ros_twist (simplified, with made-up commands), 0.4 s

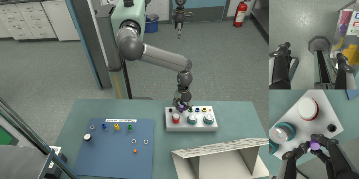R 392 -470 87, 1 1 -100, -88 48 0, 23, tips 0 -18 144, 23 0 144, 0 23 147, -23 -6 142. L 381 155 236, 0 0 -100, 0 -100 0, 126, tips 0 76 145, 23 -74 147, 0 -74 147, -23 -74 147. Base. Camera 312 -1157 945, -19 68 -71, 98 14 -12

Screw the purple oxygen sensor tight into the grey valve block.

right_twist: {linear: {x: 0.001, y: -0.001, z: 0.000}, angular: {x: 0.01, y: 0.02, z: -1.93}}
right_gripper: {position: 0.008}
right_thumb: {thumb_x: 0.000, thumb_y: 0.000, thumb_z: 0.000}
right_index: {index_x: 0.000, index_y: 0.004, index_z: 0.003}
right_middle: {middle_x: 0.000, middle_y: -0.003, middle_z: -0.002}
right_ring: {ring_x: 0.000, ring_y: 0.000, ring_z: 0.000}
left_twist: {linear: {x: 0.000, y: 0.000, z: 0.000}, angular: {x: 0.00, y: 0.00, z: 0.00}}
left_gripper: {position: 0.126}
left_thumb: {thumb_x: 0.000, thumb_y: 0.000, thumb_z: 0.000}
left_index: {index_x: 0.000, index_y: 0.000, index_z: 0.000}
left_middle: {middle_x: 0.000, middle_y: 0.000, middle_z: 0.000}
left_ring: {ring_x: 0.000, ring_y: 0.000, ring_z: 0.000}
cmd_vel: {linear: {x: 0.000, y: 0.000}, angular: {z: 0.000}}
